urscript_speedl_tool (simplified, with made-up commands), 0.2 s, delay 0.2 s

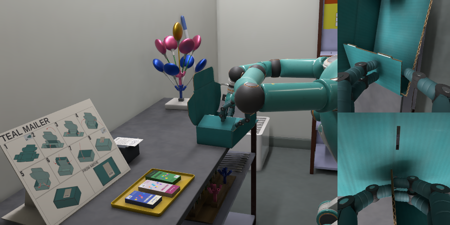R 243 569 1733, -19 98 3, -41 -5 -91, 0, tips 0 -9 128, 12 5 130, -12 6 131. L 229 492 1522, -35 88 33, 84 45 -30, 42, tips 0 26 144, 12 -34 146, -12 -33 146. Base. Camera 593, -2 28 96, 100 6 0

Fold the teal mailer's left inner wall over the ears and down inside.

right: speedl(in_tool([0.000, 0.000, 0.000, 0.00, 0.00, 0.00]), a=5)
right: rq_move(255)
right: set_thumb([0.000, 0.000, 0.000])
right: set_index([0.000, 0.000, 0.000])
right: set_middle([0.000, -0.005, -0.007])
left: speedl(in_tool([0.000, 0.000, 0.000, 0.00, 0.00, 0.00]), a=5)
left: rq_move(44)
left: set_thumb([0.000, 0.045, -0.011])
left: set_index([0.000, -0.018, -0.005])
left: set_middle([0.000, 0.000, 0.000])
set_base([0.000, 0.000, 0.00])
